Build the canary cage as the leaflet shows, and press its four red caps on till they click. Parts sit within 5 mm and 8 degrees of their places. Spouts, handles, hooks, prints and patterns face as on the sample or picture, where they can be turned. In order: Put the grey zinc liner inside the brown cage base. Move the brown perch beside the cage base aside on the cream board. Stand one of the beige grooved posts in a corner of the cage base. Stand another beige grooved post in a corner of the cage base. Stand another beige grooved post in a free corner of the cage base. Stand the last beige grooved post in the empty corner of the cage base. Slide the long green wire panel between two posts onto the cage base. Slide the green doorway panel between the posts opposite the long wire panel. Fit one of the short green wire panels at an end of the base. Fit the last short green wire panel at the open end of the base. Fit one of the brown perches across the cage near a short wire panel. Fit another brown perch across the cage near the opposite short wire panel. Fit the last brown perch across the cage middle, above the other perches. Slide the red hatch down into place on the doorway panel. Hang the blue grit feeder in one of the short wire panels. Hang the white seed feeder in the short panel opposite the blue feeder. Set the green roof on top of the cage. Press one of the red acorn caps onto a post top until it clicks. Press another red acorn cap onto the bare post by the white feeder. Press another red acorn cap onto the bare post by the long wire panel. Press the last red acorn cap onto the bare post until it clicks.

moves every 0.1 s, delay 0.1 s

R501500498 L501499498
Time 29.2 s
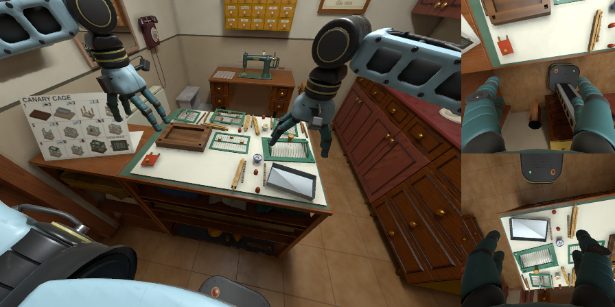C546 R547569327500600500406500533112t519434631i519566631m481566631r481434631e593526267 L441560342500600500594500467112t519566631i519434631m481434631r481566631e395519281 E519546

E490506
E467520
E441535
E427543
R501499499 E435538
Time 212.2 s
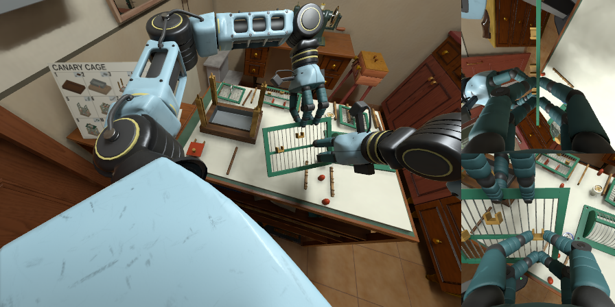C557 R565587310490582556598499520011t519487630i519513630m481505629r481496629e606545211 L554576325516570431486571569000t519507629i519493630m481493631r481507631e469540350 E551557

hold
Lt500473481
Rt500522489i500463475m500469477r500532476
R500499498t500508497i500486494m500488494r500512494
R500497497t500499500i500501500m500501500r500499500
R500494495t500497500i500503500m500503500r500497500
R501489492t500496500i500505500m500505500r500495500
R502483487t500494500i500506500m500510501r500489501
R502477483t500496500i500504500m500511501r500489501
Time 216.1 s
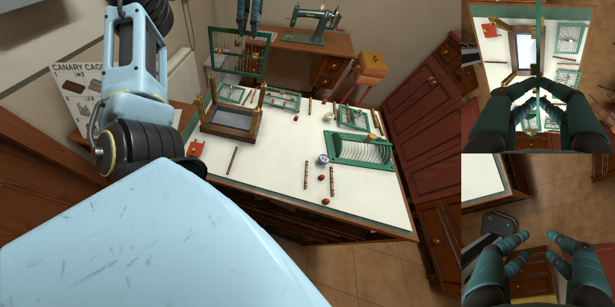C557 R659570222499600501587502451025t519480631i519521631m481520631r481480631e606538171 L515548388500600497527503596000t519507629i519493630m481493631r481507631e461521344 E551557

R505500494 L498503500
hold
hold
hold
Lt500474483i500541462
hold
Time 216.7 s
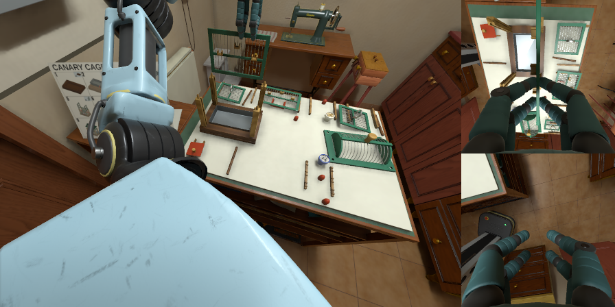C557 R661570220500600500587500450025t519480631i519521631m481520631r481480631e607538171 L515549389500600497528503596000t519507629i519493630m481493631r481507631e460522344 E551557

hold
L499500499
L500502499501501500500
L501504499
L501505499
L500506499
L499506499
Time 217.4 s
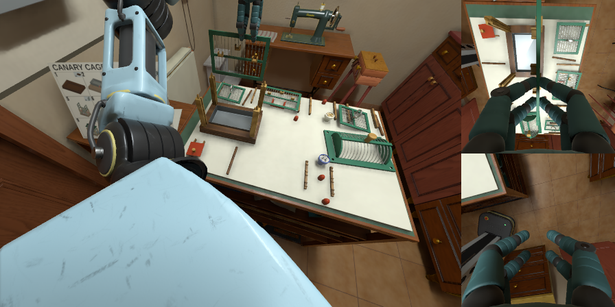C557 R661570220500600500587500450025t519480631i519521631m481520631r481480631e607538171 L515550389500600498528502596000t519507629i519493630m481493631r481507631e460522344 E551557

L499506499
L499506499501500499500
L499506499
L499506499
L499506499500500500500
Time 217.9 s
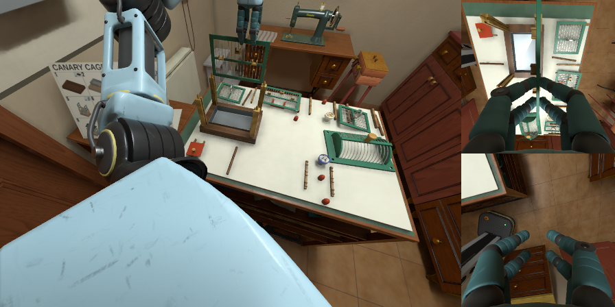C557 R661570220500600500587500450025t519480631i519521631m481520631r481480631e607538171 L516553389500600499528501596000t519507629i519493630m481493631r481507631e458524345 E551557

L499506499
L500506499
L499506499
L499506499
hold
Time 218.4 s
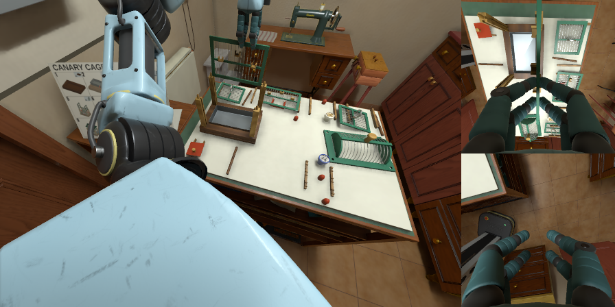C557 R661570220500600500587500450025t519480631i519521631m481520631r481480631e607538171 L516555389500600499528501596000t519507629i519493630m481493631r481507631e458525345 E551557

R499499500
L498499500
hold
hold
hold
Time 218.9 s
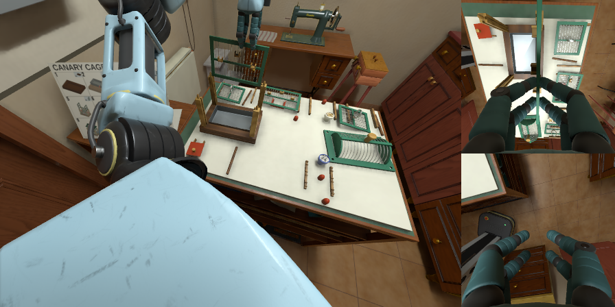C557 R662570220500600500587500450025t519480631i519521631m481520631r481480631e607538171 L515556389499600499528501596000t519507629i519493630m481493631r481507631e458525345 E551557

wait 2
L499513499
L499526499
L499538500
L499542500
L499542499
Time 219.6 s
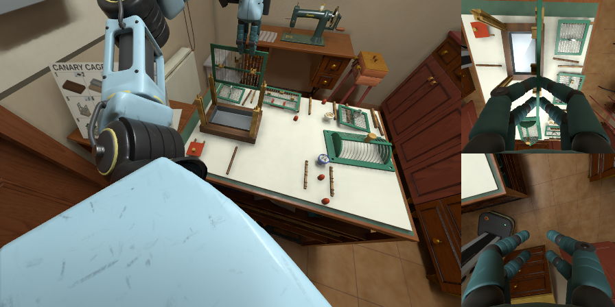C557 R662570220500600500587500450025t519480631i519521631m481520631r481480631e606538171 L516562389499600499528501596000t519507629i519493630m481493631r481507631e456527346 E551557

L499541498
R499500498 L499541498
L500541498e496510502
L500538499
L500534499
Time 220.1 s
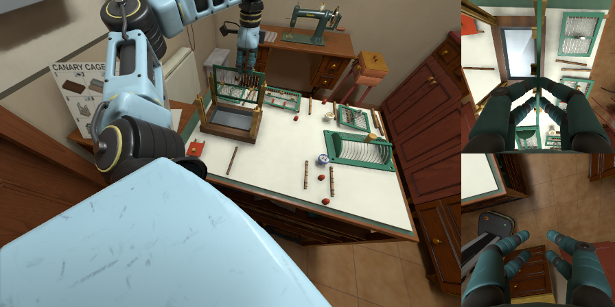C557 R661570220500600500587500450025t519480631i519521631m481520631r481480631e607538171 L516579389500600499528501596000t519507629i519493630m481493631r481507631e452534347 E551557

L499526499
L499518498
L499509499
L499504499
hold
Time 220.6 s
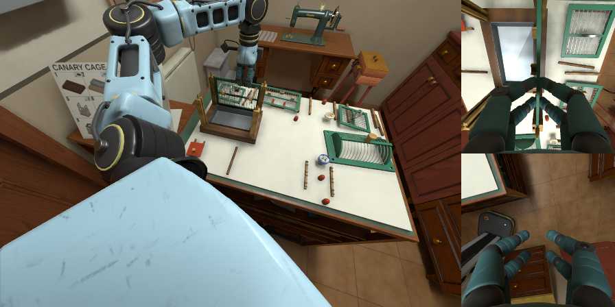C557 R661570220500600500587500450025t519480631i519521631m481520631r481480631e607538171 L516589389500600499528501596000t519507629i519493630m481493631r481507631e451536347 E551557

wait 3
L500501499t500480489i499534474m499535474r499466475
L500500499t500493497i500513493m500514493r500487494
L500498499t500501500i500499500m500499500r500501500
L500494499t500503500i500497500m500497500r500503500
L499487499t500505500i500496500m500495500r500505500
